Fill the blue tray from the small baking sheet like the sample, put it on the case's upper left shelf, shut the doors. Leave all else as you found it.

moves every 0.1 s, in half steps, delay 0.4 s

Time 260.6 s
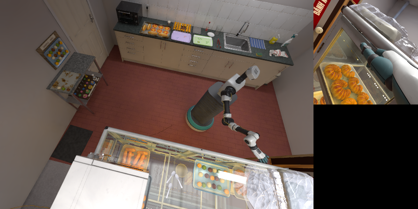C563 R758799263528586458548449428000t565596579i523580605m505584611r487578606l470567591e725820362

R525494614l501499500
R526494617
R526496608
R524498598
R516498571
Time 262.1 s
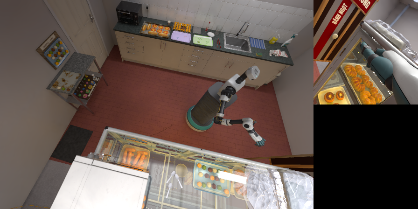C563 R766799301528587458548450428000t565596579i523580605m505584611r487578606l469568591e709835370

hold
hold
hold
hold
hold
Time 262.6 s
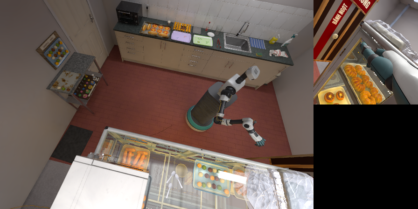C563 R766799301528587458548450428000t565596579i523580605m505584611r487578606l469568591e709835370

hold
hold
hold
hold
hold
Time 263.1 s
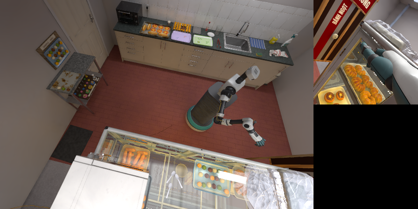C563 R766799301528587458548450428000t565596579i523580605m505584611r487578606l469568591e709835370

done
